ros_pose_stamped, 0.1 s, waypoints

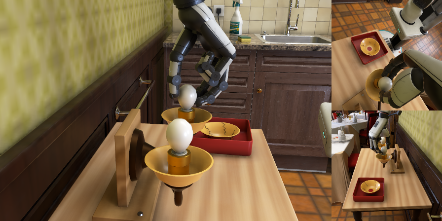R 521 407 200, 28 20 -94, -74 -58 -34, 39, tips 18 36 176, 35 96 178, 8 97 178, -15 61 79, -31 60 72. Camera 332 1119 413, 30 -90 -33, -95 -32 1
pose: {position: {x: 0.5210, y: 0.4073, z: 0.1997}, orientation: {x: -0.885, y: 0.431, z: -0.083, w: 0.153}}
gripper: {position: 0.0387}
thumb: {thumb_x: 0.0183, thumb_y: 0.0363, thumb_z: 0.1762}
index: {index_x: 0.0347, index_y: 0.0961, index_z: 0.1780}
middle: {middle_x: 0.0081, middle_y: 0.0965, middle_z: 0.1783}
ring: {ring_x: -0.0145, ring_y: 0.0611, ring_z: 0.0795}
little: {little_x: -0.0313, little_y: 0.0596, little_z: 0.0722}

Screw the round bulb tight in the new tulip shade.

pose: {position: {x: 0.5191, y: 0.4052, z: 0.2391}, orientation: {x: -0.885, y: 0.432, z: -0.083, w: 0.152}}
gripper: {position: 0.0649}
thumb: {thumb_x: 0.0207, thumb_y: 0.0217, thumb_z: 0.1762}
index: {index_x: 0.0338, index_y: 0.1113, index_z: 0.1780}
middle: {middle_x: 0.0087, middle_y: 0.1137, middle_z: 0.1771}
ring: {ring_x: -0.0145, ring_y: 0.0605, ring_z: 0.0852}
little: {little_x: -0.0309, little_y: 0.0585, little_z: 0.0764}
